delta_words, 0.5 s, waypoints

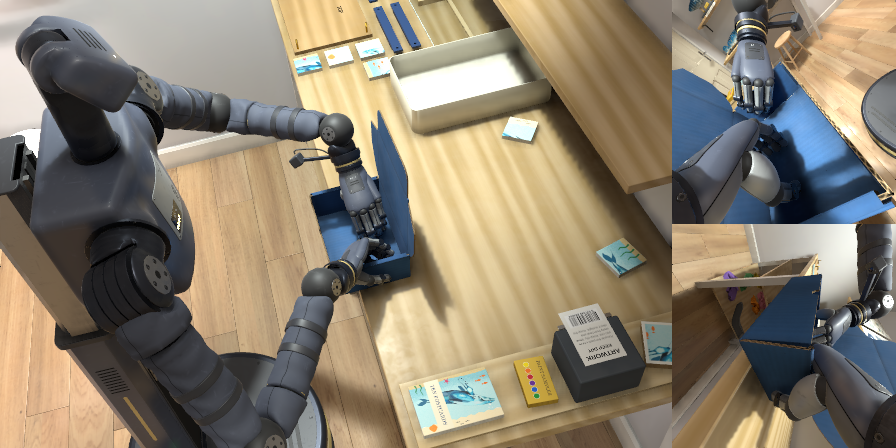R -59 1219 925, 72 67 16, -21 -1 98, 12, tips 17 32 123, 21 60 124, 4 59 124, -12 58 122, -28 59 109. L -103 1232 1068, 9 100 1, -26 2 97, 54, tips 15 -13 124, 21 -83 126, 4 -82 125, -13 -82 121, -27 -84 109. Base. Camera 2030, -10 75 66, 99 13 0

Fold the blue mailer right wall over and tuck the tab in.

R right 3 up 3 tipaway 0 close 12t500531488i499481494m501487495r501494497l501495500 L left 1 down 11 away 1 tipaway 1 tipleft 1 open 8t500505500i501496499m500500500r500500500l500500500 B500500500
